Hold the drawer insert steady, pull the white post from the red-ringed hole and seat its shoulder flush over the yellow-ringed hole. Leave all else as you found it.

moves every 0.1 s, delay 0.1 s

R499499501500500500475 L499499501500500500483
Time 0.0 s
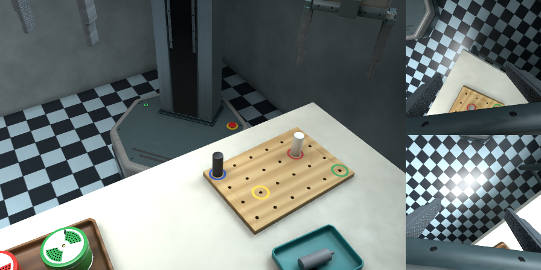C542 R434590421500600500593500464128e371536477 L568614429500600500593500464128e625567488

R503500500499499500500 L498499500
R509501498497497499460 L497499498500499500483
R521503494494493498474 L495500493
R533505489490488497463 L491500488500497500483
R543507485487484496500 L489501484500497500500
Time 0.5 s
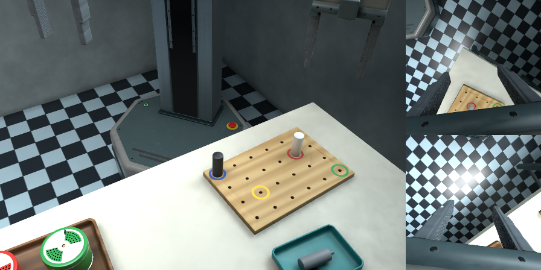C542 R438591420501600496595498468062e372536476 L567614427500600500594500465080e624567487

R548509483485482496475 L487501482500496500483
R550510483485482496500 L487501482499496500500
R550509483485482496475 L487501482499496500484
R550509483485482495500 L487501482499496500500
R549510483484482495500 L487502482500496500500e489481483
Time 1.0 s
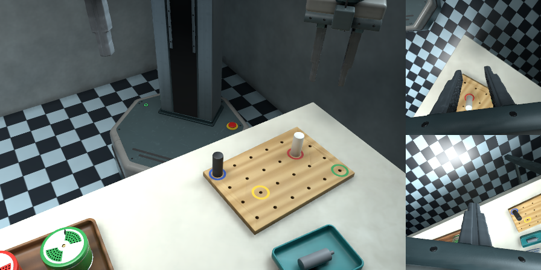C542 R459595412510597478599489495000e379540472 L562615419500600500596500470044e621561480

R549511483484482495500 L487502482500496500500
R549511483484482495500 L487501482499496500500
R550511483485482495500 L488502482499496500500
R549512483485482495500 L488502482499496500500e487480484
R549513483485482495500 L488503482499496500500e486482483
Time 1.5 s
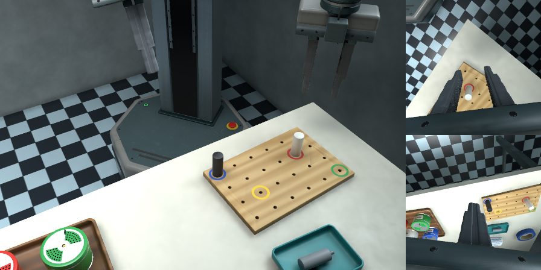C542 R480600405525589462596484524000e386547469 L557616411500600500597500476044e616553473

R548514483484482495500 L487502482499496500500
R548514483484482495500 L487503482499496500500
R547516483484482496500 L487504482500496500500
R547518483485482496500 L487505482500497501500
R545519483485483495500 L488506483500497501500e482484483
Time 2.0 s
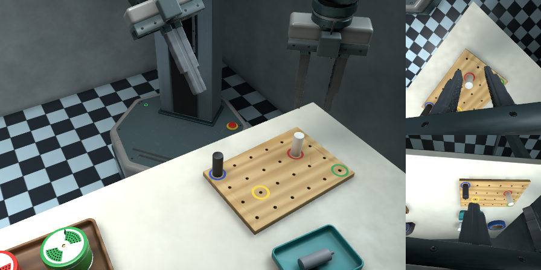C542 R501607397542577453584487552000e395557466 L552618402501600500598500482044e610547465

R544521484485483495500 L488507483499496500500e482483484
R542523484484483495500 L489507483499496500500
R537525485485483496500 L489508485499496500500
R532525486486484496500 L491510488499497500500
R523521488489488496500 L494510492499497500500e488493490
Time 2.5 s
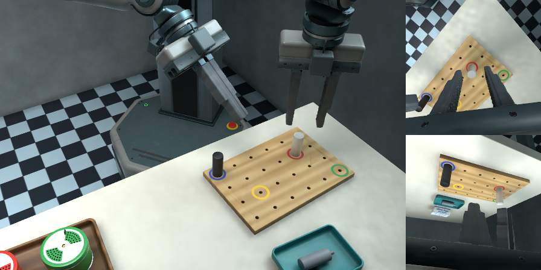C542 R518616391557565451569494572000e404570464 L548622395500600501599500487044e603541459

R515516492492492497500 L496507496e491493493
R507509496495495498500 L498504499e494493496
R502504499
hold
hold
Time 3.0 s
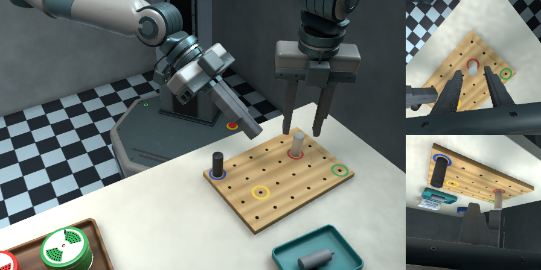C542 R525623388566557452559500581000e408578465 L546625393500600500599500489044e600538456

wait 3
L500498502
R499498503 L499497503
R499497503
hold
hold
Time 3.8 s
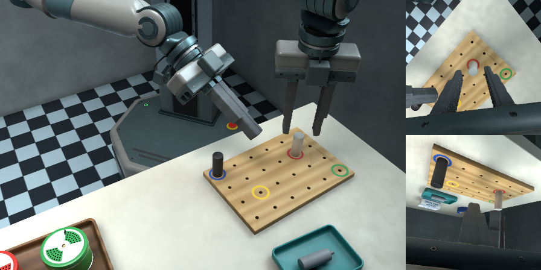C542 R525623388566557452559500581000e408578465 L546625393500600500599500489044e601538456

hold
R503508499 L500505501
R506518497 L500511501
R508530495 L500519501
R507534496 L500523501
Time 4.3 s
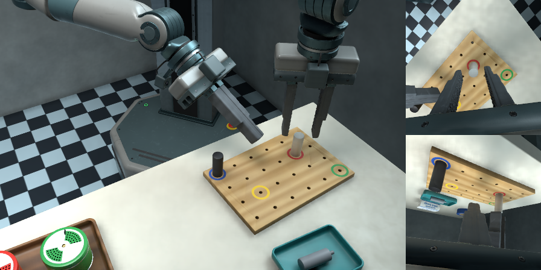C542 R526626387566558452559500581000e409580465 L546627393500600500599500489044e600538456

R504531498 L499523501e492501492
R501524500 L499518501500500500500e492498493
R500516501 L499512501e493495495
R500511501 L500506501e495498496
Le497501497
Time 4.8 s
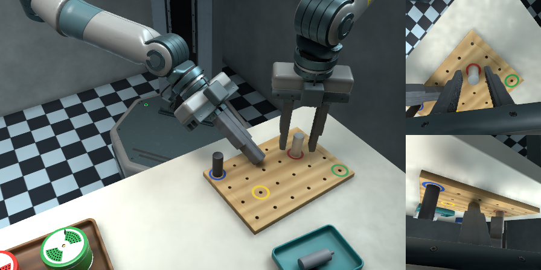C542 R528638385566557452559500581000e413587466 L546636393500600500599500489044e598539454

R500504502 L500500501
hold
L499500501500500500460
L499499501500500500460
L500499501500500500460
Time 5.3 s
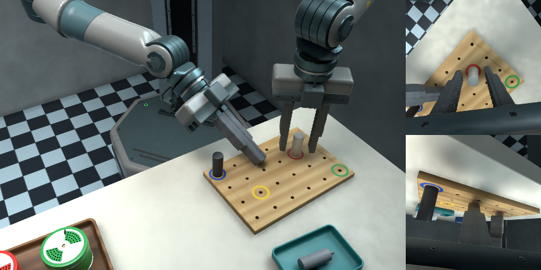C542 R528638385567556451559500581000e414588466 L546636393500600500599500489030e598539454

L500499501500500500481
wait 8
L500497501
L500494501
L500489501
L500485501
L500482501
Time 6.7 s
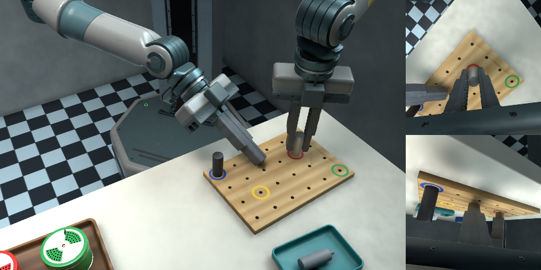C542 R528638385567556451559500581000e413588466 L546635393500600500599500489019e598539454

L500484501
hold
L499495500
hold
hold
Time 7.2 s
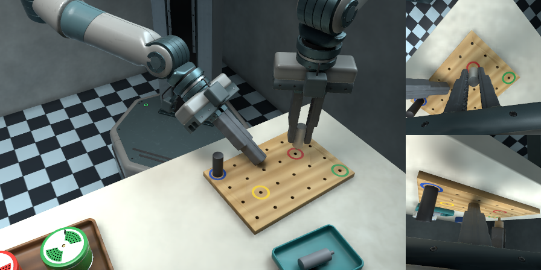C542 R528638385567556451559500581000e414588466 L546630393500600500599500489019e599537455

L500499501
hold
L498498499
L494497494
L486496484
L476496472
L467496463
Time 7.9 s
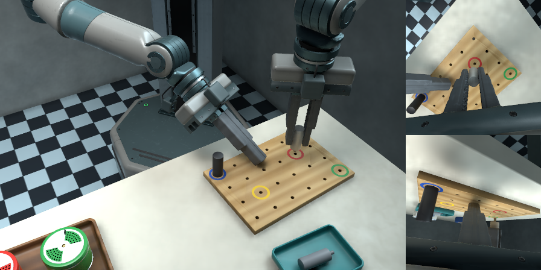C542 R528638385567556451559500581000e414588466 L544630390500600500599500489019e596536453

L463497458e446488465
L464499459e446492467
L468502462
L475506470
L483508480
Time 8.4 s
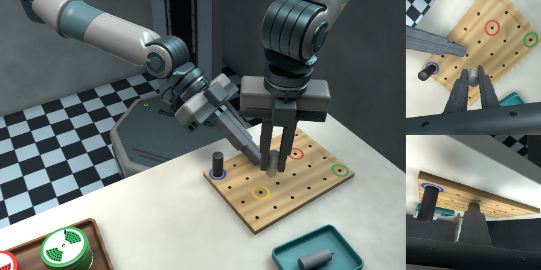C542 R528638385567556451559500581000e414588466 L530630373500600501599500489019e576531440

L491507490
L496504496
hold
hold
hold
L499500501
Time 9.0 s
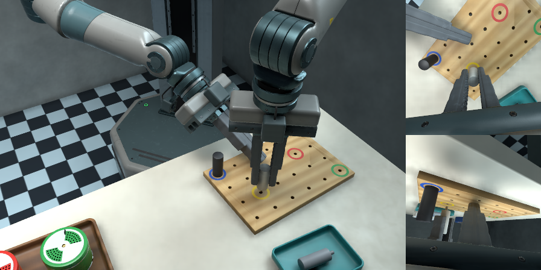C542 R528638385567556451559500581000e414588466 L526632369500600500599500489019e570534436

L499501501
L499503501
L499504501
L500506501
L500507501
L500509501
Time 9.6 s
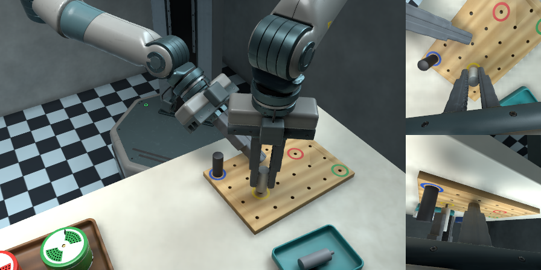C542 R528638385567556451559500581000e414588466 L526634369500600500599500489019e569534435

L500511501
hold
L500508501
hold
hold
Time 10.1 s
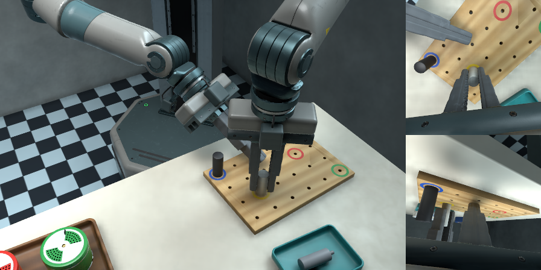C542 R528638386567556451559500581000e414588466 L526636369500600500599500489019e569535435

L500501501
L500498501
L500497501
hold
hold
L500497501500500500525
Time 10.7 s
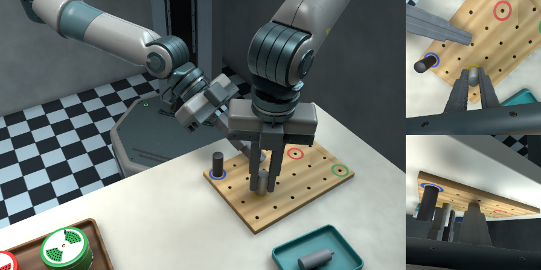C542 R528638385567556451559500581000e414588466 L526636369500600500599500489019e569535435

hold
hold
L499499501
hold
hold
hold
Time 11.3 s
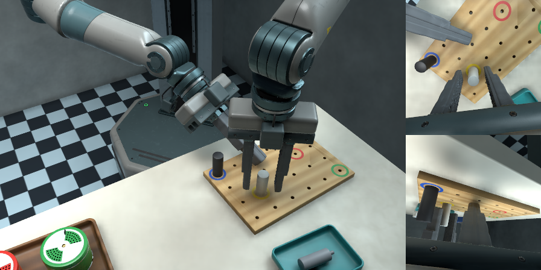C542 R528638385567556451559500581000e414588466 L526636369500600500599500489044e569535435

L500499501
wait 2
R498494502 L500489501
R498481502501500501515 L500478501
R497462503 L500461501
R495446507500500500524 L499448502
R487440512 L499441502
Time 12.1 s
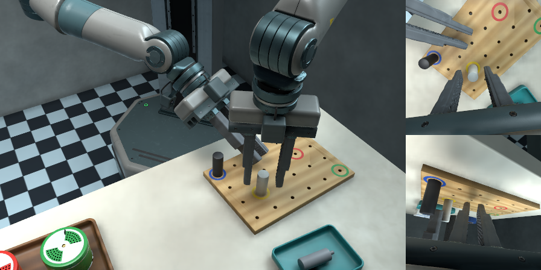C542 R528633385566557452559500581015e413584466 L526631368500600500599500489044e570532436

R481443516500500500514 L499442501
R478454516 L499454501
R480468515 L499466501
R487482511 L500482502
L500491501
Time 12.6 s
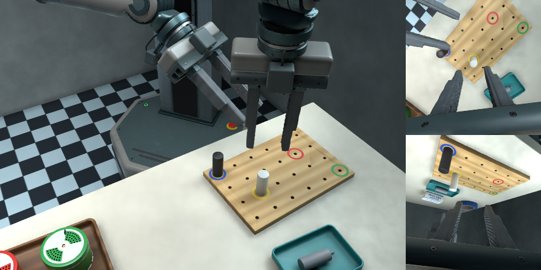C542 R521612390566557451559500581044e402571465 L526609368500600500599500489044e570523440

hold
hold
hold
hold
L500499502
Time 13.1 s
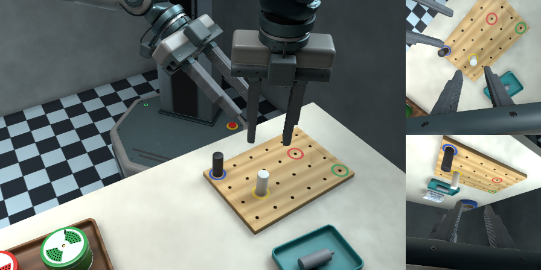C542 R519610392566557452559500581044e400570465 L526607368500600500599500489044e570523440

hold
L500499502
hold
hold
hold
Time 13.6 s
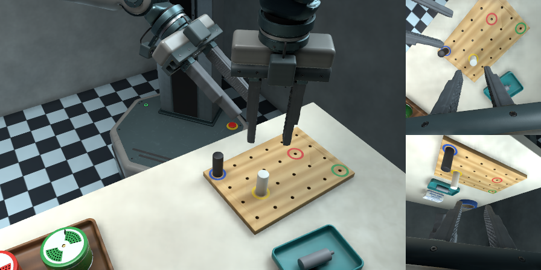C542 R519610392566557452559500581044e400570465 L526607368500600500599500489044e570523440

hold
hold
hold
hold
hold
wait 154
done
